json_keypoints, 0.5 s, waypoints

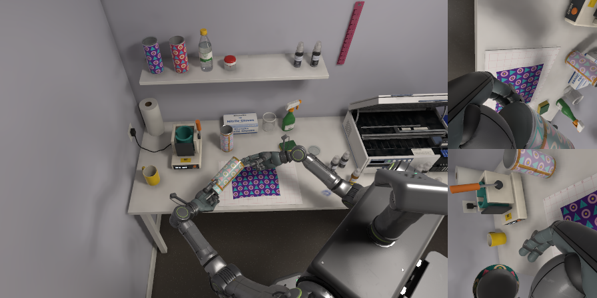R 649 -196 256, 34 94 8, 67 -18 -72, 94, tips 18 0 148, 28 112 149, 8 111 149, -12 48 79, -26 46 71. L 680 -13 239, -2 -97 24, -10 24 97, 67, tips 18 -12 148, 28 -96 149, 7 -98 149, -12 -51 67, -26 -50 60. Camera 114 465 1446, 45 -43 -79, -72 -70 -3
{"right": {"points": [607.8, -308.8, 246.2, 610.4, -186.0, 296.9, 687.0, -206.8, 215.1], "thumb": [17.8, -0.2, 147.7], "index": [28.2, 111.7, 149.2], "middle": [7.6, 111.5, 149.2], "ring": [-12.0, 47.7, 78.8], "little": [-25.5, 46.5, 71.1]}, "left": {"points": [682.8, 104.0, 210.7, 675.9, -2.2, 281.2, 684.6, -22.9, 196.9], "thumb": [18.4, -12.2, 148.1], "index": [28.5, -96.5, 149.3], "middle": [7.3, -98.0, 149.0], "ring": [-12.2, -50.7, 66.8], "little": [-26.2, -49.9, 60.5]}}

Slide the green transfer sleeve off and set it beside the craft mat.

{"right": {"points": [580.9, -266.8, 213.0, 607.1, -160.7, 288.6, 681.9, -180.8, 204.7], "thumb": [17.7, 0.0, 147.6], "index": [28.2, 111.2, 149.2], "middle": [7.5, 111.4, 149.1], "ring": [-11.8, 47.9, 79.1], "little": [-25.2, 46.8, 70.7]}, "left": {"points": [682.6, 104.1, 211.0, 676.4, -3.8, 274.5, 683.7, -21.1, 204.7], "thumb": [21.4, -61.2, 135.1], "index": [26.1, -71.2, 145.1], "middle": [6.5, -72.7, 143.1], "ring": [-12.5, -51.0, 66.7], "little": [-25.8, -49.9, 60.3]}}
